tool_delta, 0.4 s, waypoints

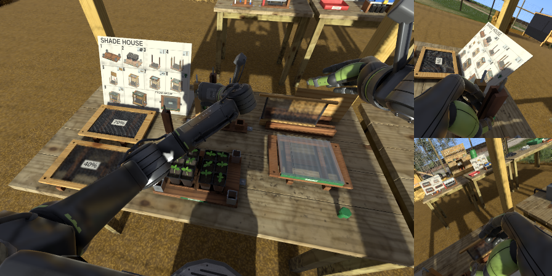R 259 240 382, -46 58 67, 82 0 57, 43, tips 16 18 124, 21 75 125, 4 76 126, -13 76 122, -28 78 109. L 20 419 587, 15 58 80, 98 0 -18, 17, tips 16 -29 124, 21 -61 125, 4 -62 125, -12 -57 122, -28 -58 109. Base. Head 11 50. Camera 607, 0 76 64, 100 0 0

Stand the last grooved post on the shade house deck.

R500500500t500500500i500501500m500500500r500500500l500500500 L454535412456500532485t501485496i500510497m500504499r500503499l500499500 B500500500
